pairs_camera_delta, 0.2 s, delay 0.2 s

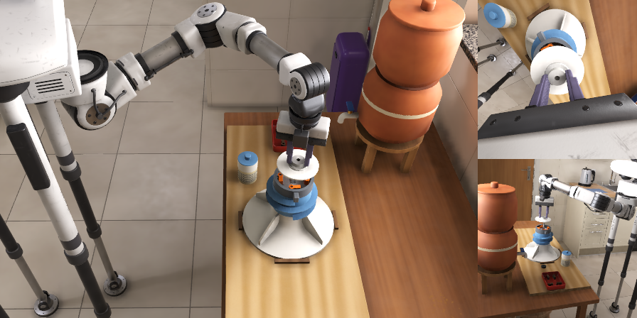R 140 -1 1122, -1 70 71, 97 17 -15, 30. Camera 1078, 1 -70 -72

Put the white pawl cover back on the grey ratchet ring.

position x=-3 y=+6 z=+19 rotation rx=+0.1 ry=-0.2 rz=+0.2 grip=-10
